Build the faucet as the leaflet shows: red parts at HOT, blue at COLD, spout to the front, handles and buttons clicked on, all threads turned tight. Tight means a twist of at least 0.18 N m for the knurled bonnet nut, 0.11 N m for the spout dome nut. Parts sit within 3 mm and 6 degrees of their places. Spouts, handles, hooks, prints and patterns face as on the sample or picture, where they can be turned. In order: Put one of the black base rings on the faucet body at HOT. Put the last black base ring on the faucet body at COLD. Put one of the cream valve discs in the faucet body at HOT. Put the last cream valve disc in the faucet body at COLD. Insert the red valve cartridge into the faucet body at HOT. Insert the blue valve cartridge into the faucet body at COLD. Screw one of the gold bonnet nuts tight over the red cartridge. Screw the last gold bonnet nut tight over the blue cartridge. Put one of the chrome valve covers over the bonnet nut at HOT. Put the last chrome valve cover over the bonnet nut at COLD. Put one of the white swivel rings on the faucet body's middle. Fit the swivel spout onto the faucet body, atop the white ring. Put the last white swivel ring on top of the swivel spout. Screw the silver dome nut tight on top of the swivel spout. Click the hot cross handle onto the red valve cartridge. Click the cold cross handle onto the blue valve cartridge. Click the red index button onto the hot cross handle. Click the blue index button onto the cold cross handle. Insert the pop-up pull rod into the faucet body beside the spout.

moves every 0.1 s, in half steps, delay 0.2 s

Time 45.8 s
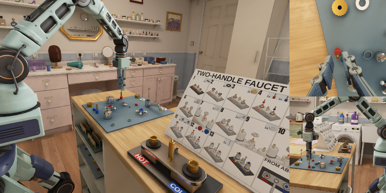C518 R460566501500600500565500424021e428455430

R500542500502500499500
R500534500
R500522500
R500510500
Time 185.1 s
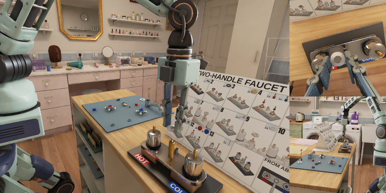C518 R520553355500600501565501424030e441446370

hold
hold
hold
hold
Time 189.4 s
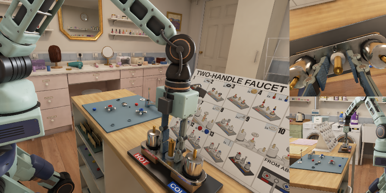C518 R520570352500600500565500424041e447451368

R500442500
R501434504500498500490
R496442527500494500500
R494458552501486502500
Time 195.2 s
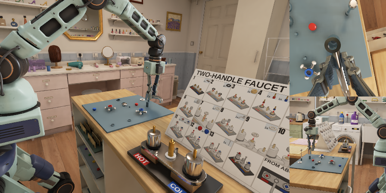C518 R507562464497600504580500560017e450458406

R503470437498524501500
R503482437498534501500
R504484427498536501500
R504480413498536501500
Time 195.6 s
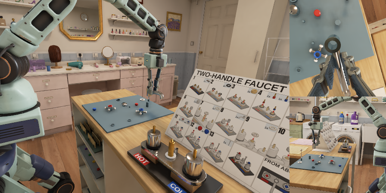C518 R508555451497600505589500546017e445451398

R503480404498536501500
R503482401497536502500
R504484403497536502500
R504486406498536501500
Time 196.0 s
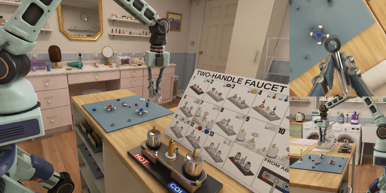C518 R509551430498600505598501520017e439445390

R503484401498534501500
R503484394496534501500
R503488397496536501500
R505490405497536499500
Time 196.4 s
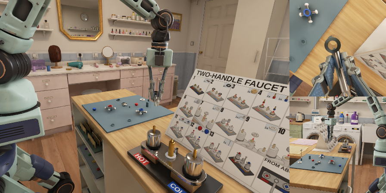C518 R510548408498600504600502493017e434441383

R504492410498536501500
R503492411498534501500
R504492406497532499500
R504492396497532499500
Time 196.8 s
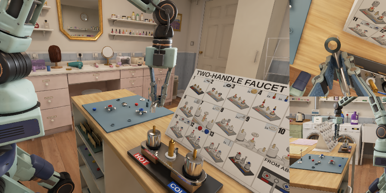C518 R511546388499600503594502466017e432439378

R504496396497532499500
R504500398496534501500
R504502398496536501500
R503504404497534499500
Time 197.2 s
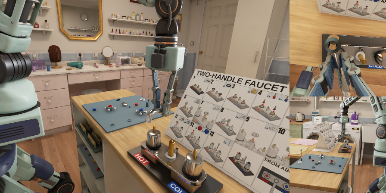C518 R512545365500600502583501444017e432440373

R502510414497532499500
R503518440497522499500
R501530473
R500526493
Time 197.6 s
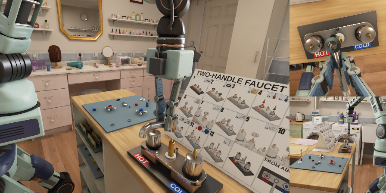C518 R513548347500600500568500426017e436442368

R501512502
hold
hold
hold
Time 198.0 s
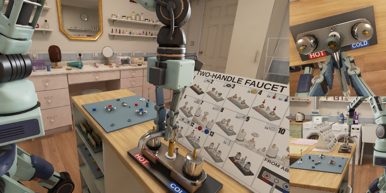C518 R513551346500600500568500426017e437443368

R500502500
R500506500500502500500
R500508500
R500508500
R500510500
R500512500
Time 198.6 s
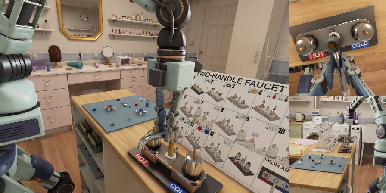C518 R513553346500600500567500426017e438444368

R498510501
R500498500
hold
hold
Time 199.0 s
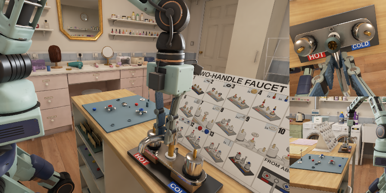C518 R513555346500600500567500426017e438444368

hold
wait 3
R498502501
hold
hold
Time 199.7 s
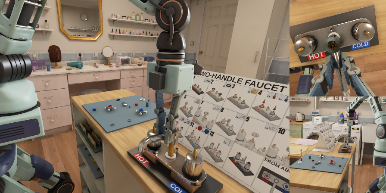C518 R513554346500600500567500426017e438444368

R501500497
hold
R502500499
R504498502
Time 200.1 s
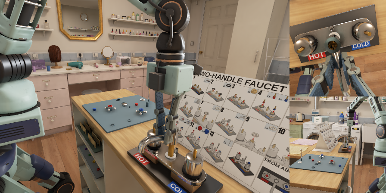C518 R513554346500600500567500426017e438444368

hold
R502498503
R499498503
hold
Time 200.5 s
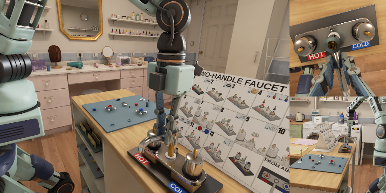C518 R513554346499600500567500426017e438444368

hold
R500500500
hold
R500502500
R500506500
R500510500
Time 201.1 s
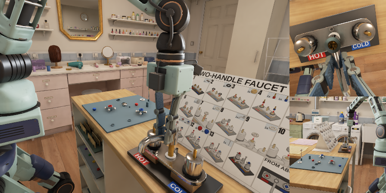C518 R513555346500600500567500426017e438444368

R500510500
R500510500
R500510500
R500510500
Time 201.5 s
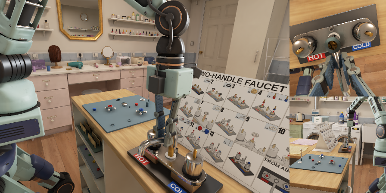C518 R513557346500600500567500426017e439444367

R500510500
R500510500
R500510500
R500510500
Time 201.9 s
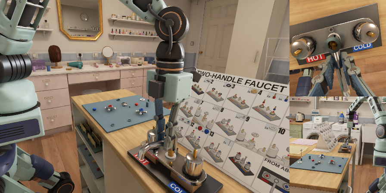C518 R513559346500600500567500426017e440445367

R500510500
R500510500
R500510500
R500510500
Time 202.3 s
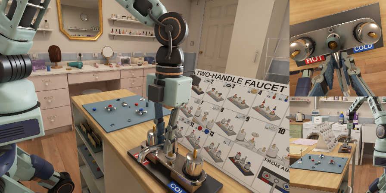C518 R513562346500600500567500426017e441446367

R500510500
R500510500
R500508500
R501506502
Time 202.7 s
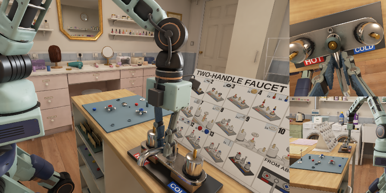C518 R513564346500600500567500426017e442447367

R501506502
hold
hold
R500500500
hold
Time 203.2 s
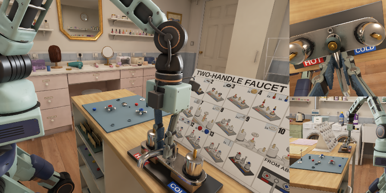C518 R513565346500600500567500426017e442447367

hold
hold
R500500500500500500512
hold
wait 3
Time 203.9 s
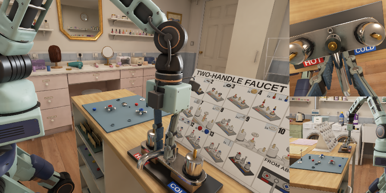C518 R513565346500600500567500426029e442447367

R500496500
R500490500
R500478500
R500468500
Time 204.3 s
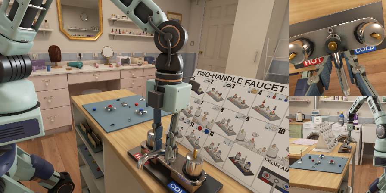C518 R513564346500600500567500426029e442447367

R500460500
R500456507
R497456536
R491462569501500502516
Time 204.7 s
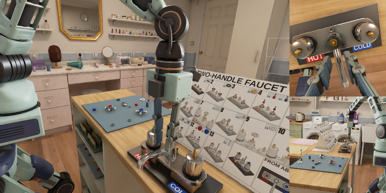C518 R513556347500600500567500426029e438444368

R489476594500506500500
R487492603500510500500
R488500607501510502500
R488500607501508502500
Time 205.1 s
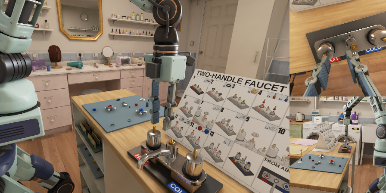C518 R511550365500600500564500423046e433440375

R489500609500508500500
R488502607500508500500
R488502607502508499500
R486502608503506501500
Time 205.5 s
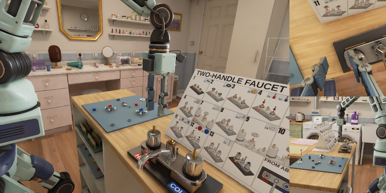C518 R508550389500600499559499419045e431439383

R486500608501506502500
R488500607500508500500
R490500606502508499500
R488502607502508499500
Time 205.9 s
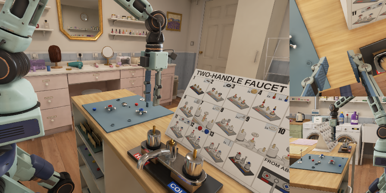C518 R505551413500600499554499416045e430439391

R488504607501506502500
R486502608501506502500
R488502607502506499500
R490504606502508499500
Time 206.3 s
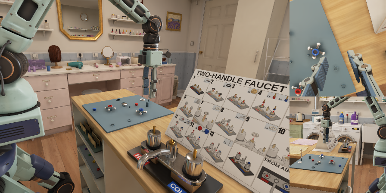C518 R502551436499600499549500413045e432442400

R488504607502508499500
R486504608502508499500
R486504608502508499500
R488504607500506500500
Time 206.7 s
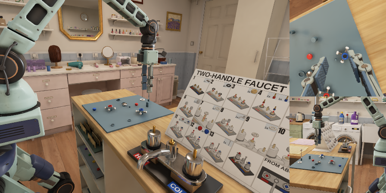C518 R499552460500600500544500410045e434447411

R488504607501506502500
R488504607503508501500
R487504603502508499500
R488508597502506499500
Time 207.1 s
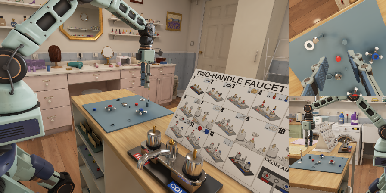C518 R496553483499600499539500408045e437457424

R492522573502504499500
R496534548502504499500
R498538523
R501534504
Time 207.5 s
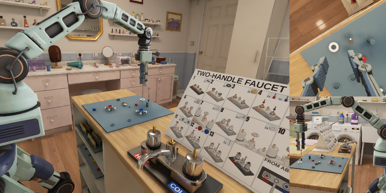C518 R494557500500600499535499406045e438468435

R501520497
hold
hold
hold
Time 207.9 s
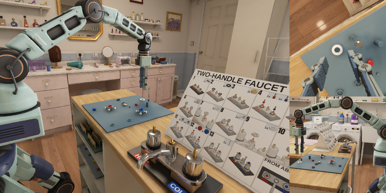C518 R494562500500600500535500406045e439469436

R499512503
R498526504
R497538502
R500540500
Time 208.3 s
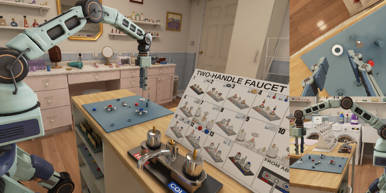C518 R494565501500600500535500406045e439470436

R500542500
R500544500
R500542500
R500540500
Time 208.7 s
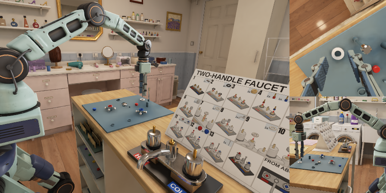C518 R494574501500600500535500406045e440473438

R501528502
R500516500
R500508500
hold
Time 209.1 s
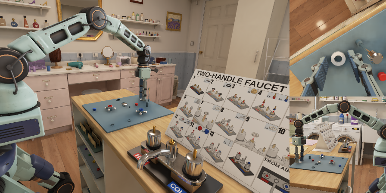C518 R494580501500600500535500406045e441476439

hold
hold
R500500500500500500479
hold
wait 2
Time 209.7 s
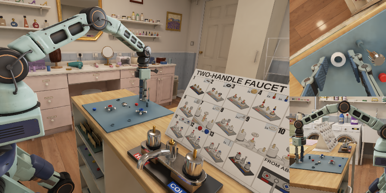C518 R494581501500600500535500406042e441476439

hold
hold
hold
R500500500500500500490
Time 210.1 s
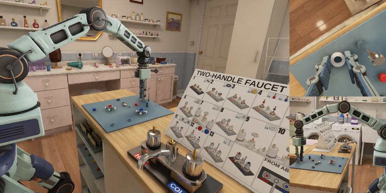C518 R494581501500600500535500406031e441476439

R500496500
R500492500
R500484500
R500474500
R500458500
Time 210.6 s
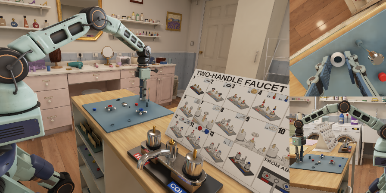C518 R494579501500600500535500406030e441475439

R499436498
R500420490
R505412475
R510426447498498501500
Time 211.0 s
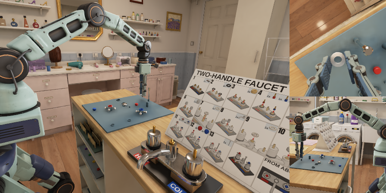C518 R493568501500600500535500406030e439469436

R513454416498494501500
R517478397501492502500
R520490390500492500500
R520496390498492501500
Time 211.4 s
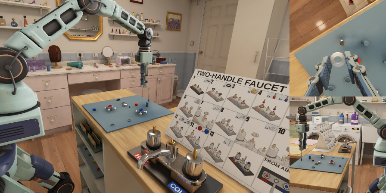C518 R496555487500600500538500407030e437457425

R518498391498492501500
R516498392498492501500
R518498391497492499500
R519498393497494499500
